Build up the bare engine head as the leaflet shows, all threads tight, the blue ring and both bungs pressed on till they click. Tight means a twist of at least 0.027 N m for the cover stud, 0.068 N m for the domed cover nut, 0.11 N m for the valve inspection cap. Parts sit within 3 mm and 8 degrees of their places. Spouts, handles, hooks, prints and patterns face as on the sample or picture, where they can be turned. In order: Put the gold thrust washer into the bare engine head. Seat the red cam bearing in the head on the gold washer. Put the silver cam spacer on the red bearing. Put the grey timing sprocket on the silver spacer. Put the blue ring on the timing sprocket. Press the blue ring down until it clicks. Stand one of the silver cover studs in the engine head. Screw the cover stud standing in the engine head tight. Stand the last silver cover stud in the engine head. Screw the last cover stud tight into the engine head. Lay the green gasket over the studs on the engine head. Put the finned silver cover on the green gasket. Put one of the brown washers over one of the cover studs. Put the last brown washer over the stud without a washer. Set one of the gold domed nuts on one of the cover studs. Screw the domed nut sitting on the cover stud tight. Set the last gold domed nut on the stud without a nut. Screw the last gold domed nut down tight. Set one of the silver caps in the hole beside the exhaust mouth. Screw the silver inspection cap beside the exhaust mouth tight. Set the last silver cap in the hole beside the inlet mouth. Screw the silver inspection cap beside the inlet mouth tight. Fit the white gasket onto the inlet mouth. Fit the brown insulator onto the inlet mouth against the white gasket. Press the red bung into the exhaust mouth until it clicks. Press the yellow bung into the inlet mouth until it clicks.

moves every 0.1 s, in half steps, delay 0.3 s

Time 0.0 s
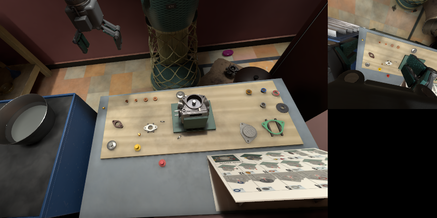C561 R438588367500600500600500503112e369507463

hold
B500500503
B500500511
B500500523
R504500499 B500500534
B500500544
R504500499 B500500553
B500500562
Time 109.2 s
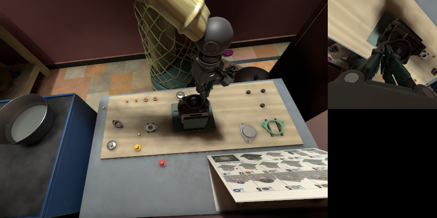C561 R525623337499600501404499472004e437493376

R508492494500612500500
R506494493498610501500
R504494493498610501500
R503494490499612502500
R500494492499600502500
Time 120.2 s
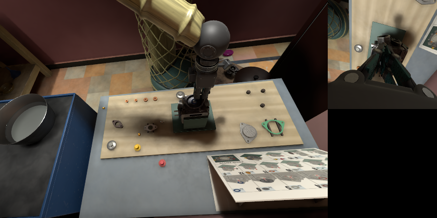C561 R523623334499600500490500401004e427505374

R508494507498604499500
R511494505498604499500
R510494503498606499500
R510494501498608499500e549452510
R511494499498608499500e555450512
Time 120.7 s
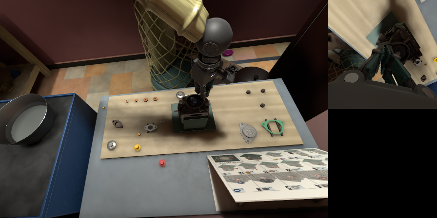C561 R525623337499600501412499453004e434496375

R509494498499608502500e561452512
R509494497499608502500
R508494494499608502500
R506494493498608499500
R504496493498602499500e573454522
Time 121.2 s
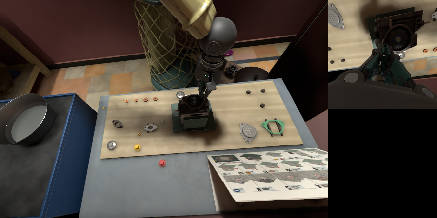C561 R528623337500600501413499549004e448485378

R502496494499582502500e573458522
R501496496499556502500
R501496498499528502500
hold
hold
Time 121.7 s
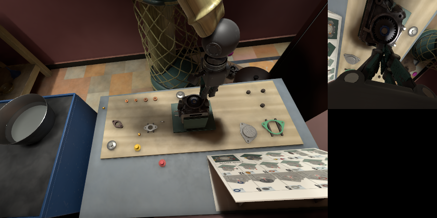C561 R529623335500600500487500599004e465474382

R499496502500500500511
hold
R499496502
hold
R499496502
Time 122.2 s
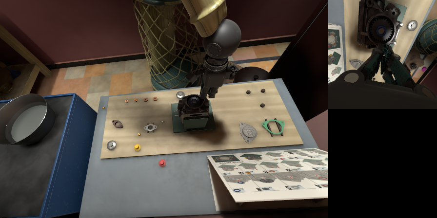C561 R529623334500600500500500600008e468473383

R499488502
R501482502
R501486502
hold
hold
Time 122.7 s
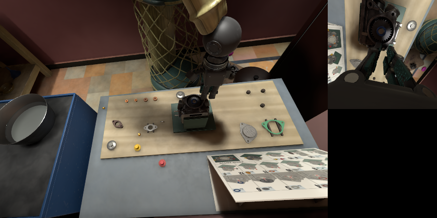C561 R529621334500600500500500600017e468472383

hold
hold
R486494511500498500520
R467490521500492500500
R438480527500478500500
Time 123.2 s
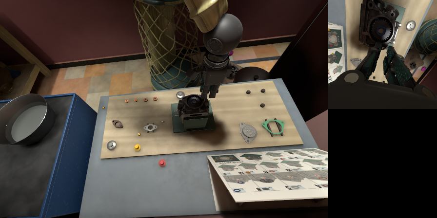C561 R529620334500600500500500600017e467471384

R413472526500462500500
R399468510500448500500
R398472491499438502500
R401494475499434502500
R407520468501434502500e415538504
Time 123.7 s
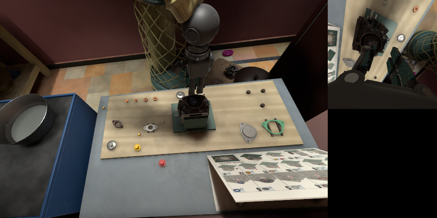C561 R514615339500600500479500598037e453468388

R419554470501434502500e460538488
R439578473499434502500e495538474
R457598483500434500500e497558462
R470606489500434500500e483578458
R481610494500440500500e484588456
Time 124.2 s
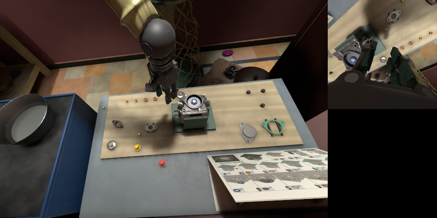C561 R490620333500600501426499567037e427476391

R487604496498448499500e491584460
R494580498498464499500e494564471
R499552502498480501500e499542481
R503522505498492501500e501522490
R505502506498498499500e499508498
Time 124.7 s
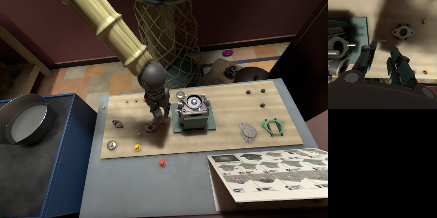C561 R482649330500600502402499519037e423497380

R505494506
hold
hold
hold
R503498503
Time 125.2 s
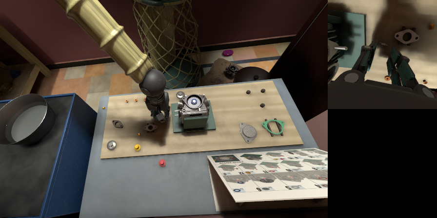C561 R482654330500600501401500513037e424501377

R504500501
R502502501
hold
hold
hold
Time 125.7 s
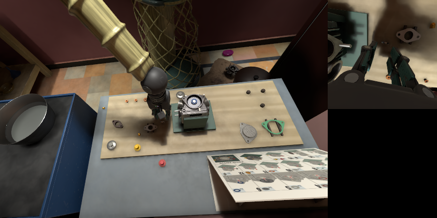C561 R483653331499600500401499513037e425500377

hold
hold
hold
hold
hold
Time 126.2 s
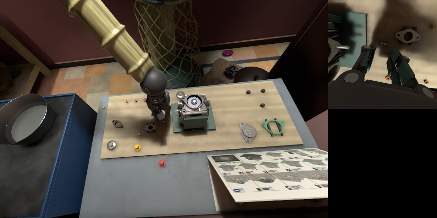C561 R483654330500600501401500513037e423502377

R503502503
R503510503
R501520502
R500526500
R498524499
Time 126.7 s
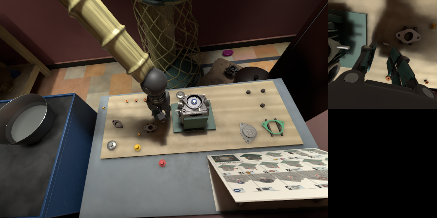C561 R483654330500600501401500513037e424501377

R498516499
R499508498
hold
hold
hold
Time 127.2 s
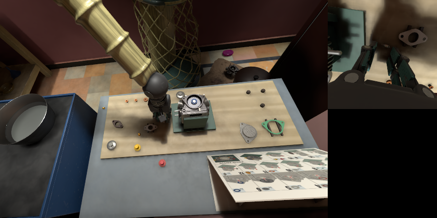C561 R483659330500600501401499513037e425506375

R501498504500500500480
hold
R501500502
hold
hold
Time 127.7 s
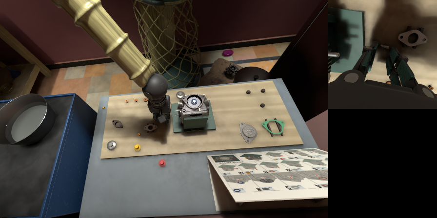C561 R483660330500600501401500513023e425506375

R500500500500500500495
hold
hold
R499494504499496502500
R493490508499492502500
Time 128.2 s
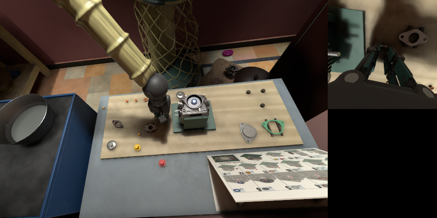C561 R483660330500600501401500513020e425507375

R483488522500478500500
R473490534500462500500
R470496539500458500500
R473504534500462500500
R483508522502478501500
